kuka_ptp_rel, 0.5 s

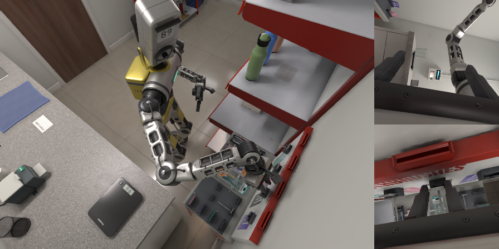R joints 81 61 -61 87 59 -87 -134, 572 -427 1110, 51 -23 -83, -42 -91 0, 29. L joints -26 27 -16 130 -70 55 2, 224 12 989, 9 -99 13, -1 12 99, 110. Torso joints 448. Base. Camera 346 -629 1843, -15 49 -86, 97 22 -5

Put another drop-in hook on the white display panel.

R: PTP_REL {A1 0.23, A2 -1.38, A3 -0.14, A4 -2.81, A5 -0.22, A6 0.59, A7 -1.40}
R: GRIP(23.0)
L: PTP_REL {A1 0.01, A2 0.00, A3 0.03, A4 -0.06, A5 0.07, A6 0.04, A7 -0.03}
